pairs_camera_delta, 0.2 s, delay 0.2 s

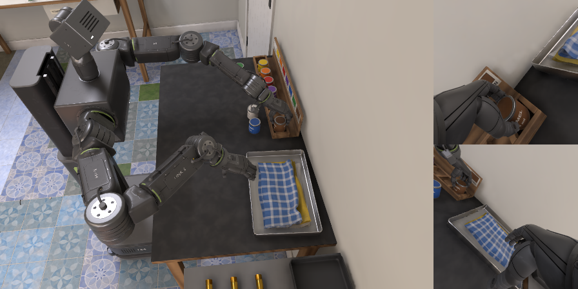R 69 93 998, 11 61 79, 99 -13 -3, 72, tips 13 -3 104, 17 82 105, 3 82 105, -11 82 102, -23 82 89. L 254 -91 1251, 14 61 78, -98 -4 21, 39, tips 13 -15 104, 18 -67 105, 4 -65 106, -11 -59 102, -23 -61 91. Base. Camera 998, -5 -61 -79

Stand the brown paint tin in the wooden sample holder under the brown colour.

R: position x=+0 y=+0 z=+0 grip=+1 thumb thumb_x=+0 thumb_y=-1 thumb_z=+0 index index_x=+0 index_y=+1 index_z=+0 middle middle_x=+0 middle_y=+0 middle_z=+0 ring ring_x=+0 ring_y=+0 ring_z=+0 little little_x=+0 little_y=+0 little_z=+0 | L: position x=+0 y=+5 z=+6 grip=-15 thumb thumb_x=+1 thumb_y=-18 thumb_z=-4 index index_x=-1 index_y=+13 index_z=-2 middle middle_x=+0 middle_y=+6 middle_z=-2 ring ring_x=+0 ring_y=+0 ring_z=+0 little little_x=+0 little_y=+0 little_z=+0 | base forward=+0 left=+0 turn_left=+0.0
